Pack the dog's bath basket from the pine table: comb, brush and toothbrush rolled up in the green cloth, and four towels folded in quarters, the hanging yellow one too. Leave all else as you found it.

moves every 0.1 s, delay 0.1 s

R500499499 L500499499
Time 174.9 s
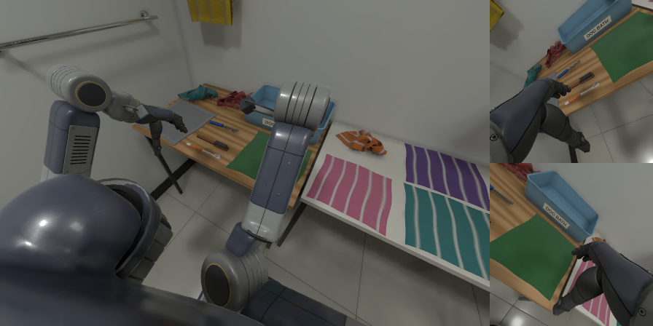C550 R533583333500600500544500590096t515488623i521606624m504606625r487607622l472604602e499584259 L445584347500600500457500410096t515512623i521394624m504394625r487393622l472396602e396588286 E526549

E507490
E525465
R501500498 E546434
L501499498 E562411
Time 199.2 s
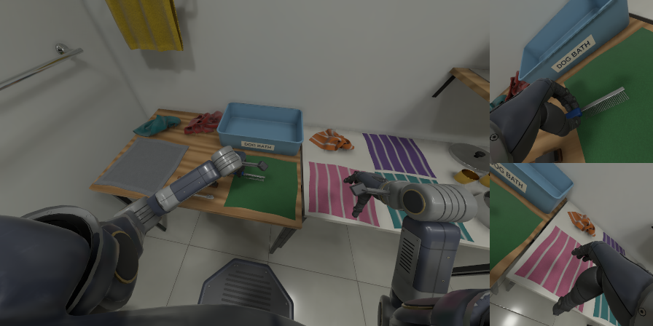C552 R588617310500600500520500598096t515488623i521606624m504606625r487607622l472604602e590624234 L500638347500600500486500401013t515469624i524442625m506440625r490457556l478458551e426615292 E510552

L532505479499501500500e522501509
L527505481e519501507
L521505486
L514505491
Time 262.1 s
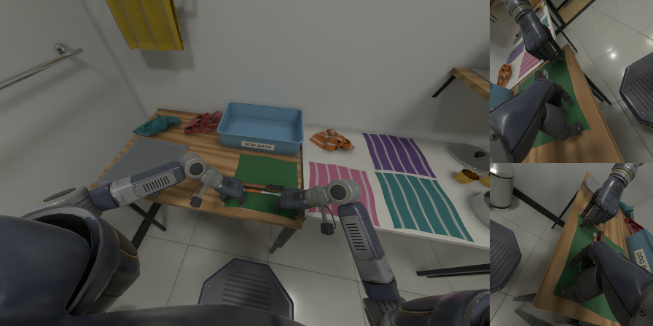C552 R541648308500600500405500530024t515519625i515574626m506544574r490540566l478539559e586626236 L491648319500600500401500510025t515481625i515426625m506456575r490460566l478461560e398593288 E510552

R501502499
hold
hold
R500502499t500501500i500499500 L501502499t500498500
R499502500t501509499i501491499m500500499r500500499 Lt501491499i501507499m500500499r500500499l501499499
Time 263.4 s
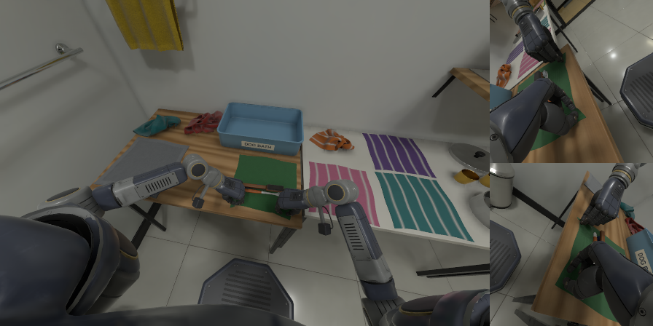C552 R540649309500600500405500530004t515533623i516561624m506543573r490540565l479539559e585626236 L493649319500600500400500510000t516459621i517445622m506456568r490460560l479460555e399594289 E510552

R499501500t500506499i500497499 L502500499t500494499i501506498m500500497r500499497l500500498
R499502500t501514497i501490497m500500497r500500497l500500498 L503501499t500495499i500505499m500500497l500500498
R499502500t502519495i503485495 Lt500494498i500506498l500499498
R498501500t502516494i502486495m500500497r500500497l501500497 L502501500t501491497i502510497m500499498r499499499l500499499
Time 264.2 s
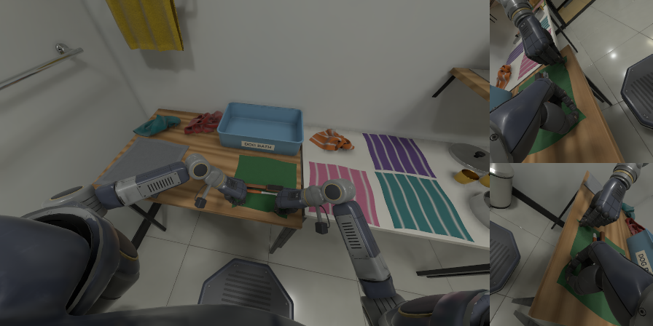C552 R538649309500600500405500530000t516544622i520553623m506543569r491540561l479540556e585626237 L495649318500600500400500510000t516459622i518445624m507455563r490458556l478459551e400594290 E510552

R498500499t502515494i500486494m500500502r499501501l500500501 Li505529484
R499501500t504530484i505472484m500500497r500500497l500500497 L502502499t504471484i506529483
R499500500t505530483i506471483r500500497l500500497 Li506530483
Rm500500497r500500497l500500498 Lt504470484
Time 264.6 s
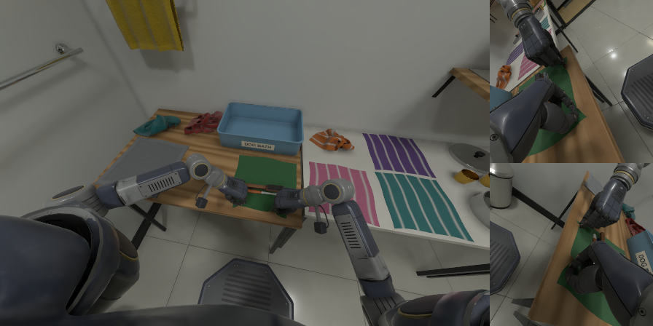C552 R538649309500600500405500530000t514545622i517553623m506543571r490540563l479539556e585626237 L495649318500600500400500510000t516458622i517445624m507455563r490457556l478458551e400594290 E510552

Rt506529484m500500497r500500497l501501498
Rm500500497l501501498
Rm500500497r500500497l500501498
Ri506472483m500500497l500500498
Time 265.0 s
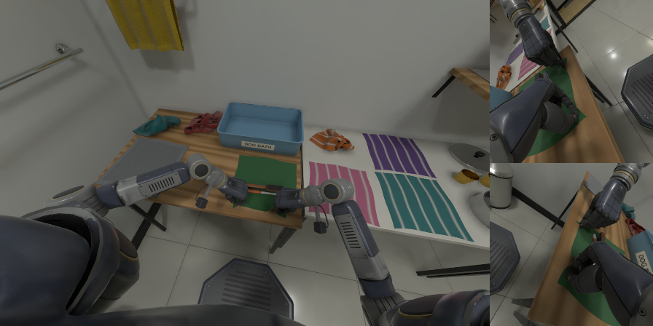C552 R537649309500600500405500530000t512546622i517553623m507544567r491540560l479540554e585626237 L495649318500600500400500510000t516458622i516445624m507455563r490457556l478458551e400594291 E510552

Rm500500497r499501498l500500498
Rl500501498
Rt503497503i499503502m500500509r500500508l500499507 L500501499
R501495500499500500500t503498503i499502502 L500497500499500501500
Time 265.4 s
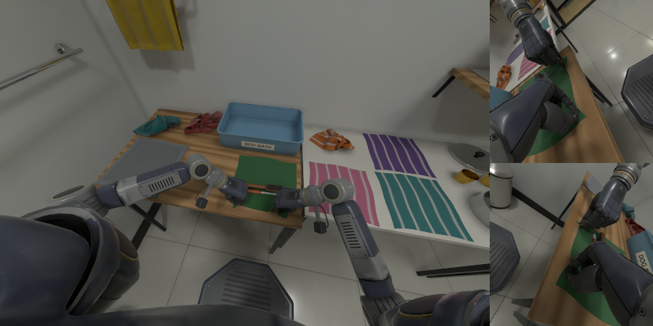C552 R537649309500600500405500530000t512546622i517553623m507544564r490541558l479541552e585626237 L495649318500600500400500510000t516458622i516445624m507455563r490457556l478458551e400594290 E510552

R501490501498500500500t502500502i499500502 L501493501498500501500
R501488503497500501500t501504500i500496500 L501490503498500500500
R500488504497500501500i501494499 L500489504498500500500t504471484i506530482
R500490505497500500500i501493498 L500492503497500500500
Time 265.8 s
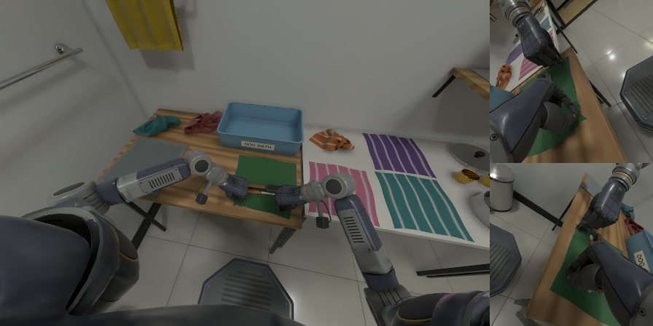C552 R538645310500600497405501530000t514543625i516555626m507544574r490540566l479539559e588624241 L495646319500600498401500510000t515456622i517447624m507455563r490457556l478458551e401593292 E510552

L500496502
Rt501503499i500497499
Rt501501499
Rt503515494i503482494m500500498r500500499l500500499
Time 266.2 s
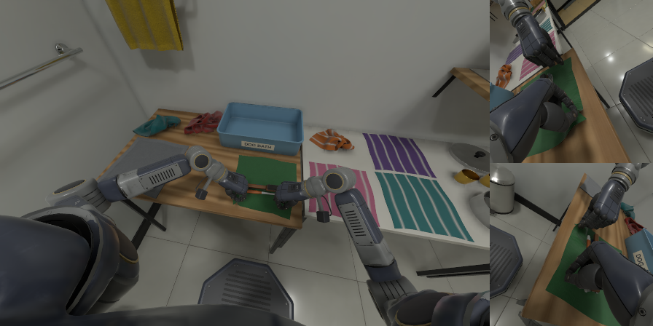C552 R538643311500600495405501530000t514543625i516554626m507544574r490540566l479539559e591622245 L495644320500600495401500510000t516456622i517446624m507455563r490457556l478458551e401592293 E510552

Rt502508497i502489497m500500497r500500497l501500497
Rt502505498i501494498r500500498l501500498
Rt501501499i501500500m500499500r500500498
Rt501488502i500515503m499499514
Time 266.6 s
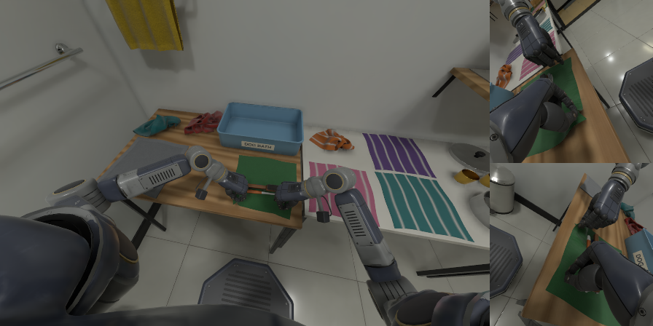C552 R538643311500600495405501530000t514541625i517551625m507544571r490540563l479539557e591622245 L495644320500600495401500510000t516456622i517446624m507455563r490457556l478458551e401592293 E510552

Rt500474502i500538503m498514538r500500501
Rt501455500i506550499m499545550r500500502l500500501
Rt501464498i505536497m501557536l500500502
Rt501472495i506516497r500500502
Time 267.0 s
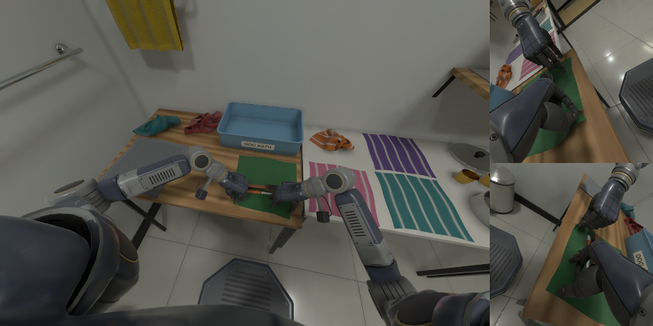C552 R538643311500600495405501530060t515506627i520593628m505570620r490540564l479539558e591622245 L495644320500600495401500510000t516456622i517446624m507455563r490457556l478458551e401592293 E510552

Ri503508498m501521501
Rt500493498m500511500l500500501
hold
hold
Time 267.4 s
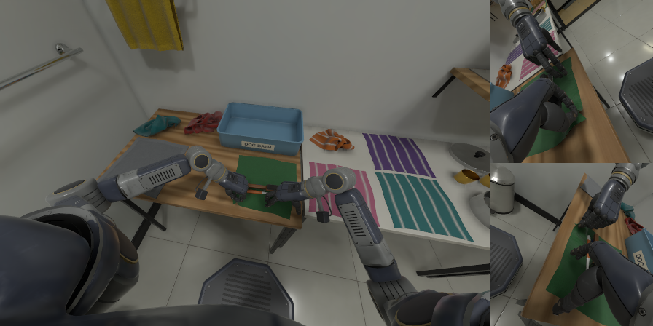C552 R538643311500600495405501530096t515488623i524604625m506604625r490540566l479539559e591622245 L495644320500600495401500510000t516456622i517446624m507455563r490457556l478458551e401592293 E510552

hold
Rt500502501i500499500m500499500
R500499498t500505501i500498500m500498500
R500499498501501500500t500517504i499493502m500491501r500500498l500500498
R500500498t500506501i500499499m500495500r499500500l500499500
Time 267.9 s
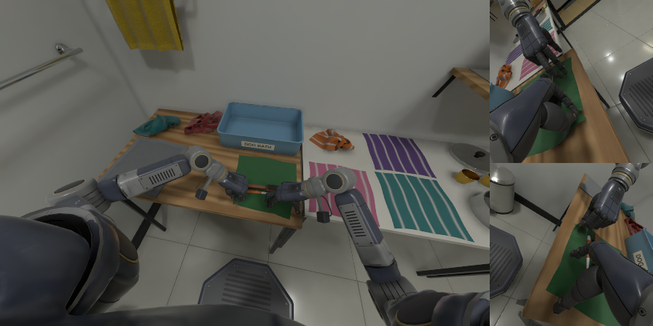C552 R538643311500600495405501530096t515491624i524599626m506605626r490540566l479539560e591622245 L495644320500600495401500510000t516456622i517446624m507455563r490457556l478458551e401592293 E510552

R500500497t500502500i500502499m500496500
R499500497501500501500t500497498m500497499r500500501l500500501
R499500498501501501500t500501499i501504498m500496499
R500500499501501500500t500503500i501500498m500496500
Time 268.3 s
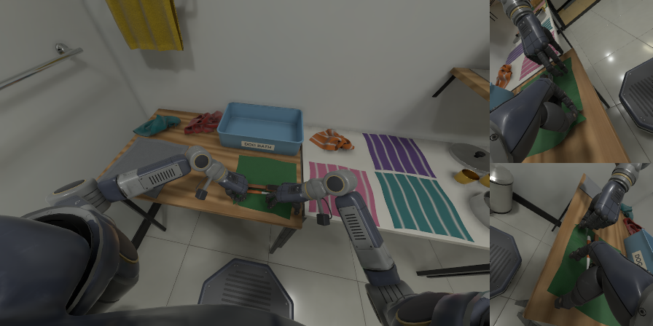C552 R537643311499600496405500531085t515497625i523595627m506598625r490540566l479539560e589623243 L495644320500600495401500510000t516456622i517446624m507455563r490457556l478458551e401592293 E510552

R501500498i500499499m500498500
R500501498501501500500t500512501i500501500m500494500r500500498l500500498
R500501498t500502500i500503499m500497500r500500501l501500500
R500501498t500502499i500494499m500495500r500500501
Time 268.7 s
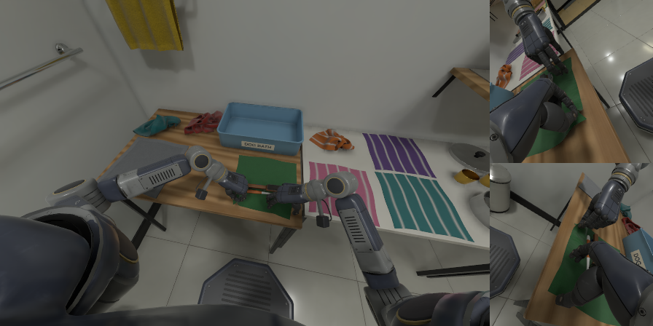C552 R537644310499600497405500533075t515504625i524597627m506592625r490540565l478539559e588624241 L495644320500600495401500510000t516456622i517446624m507455563r490457556l478458551e401592293 E510552

R500501498501500500500t500500499i500494499m500495500l500500501
R500501498501501500500t500502500i500497498m500495500
R500500499501501500500t500505500i500494499m500495500
R500501499i500490499m500495500
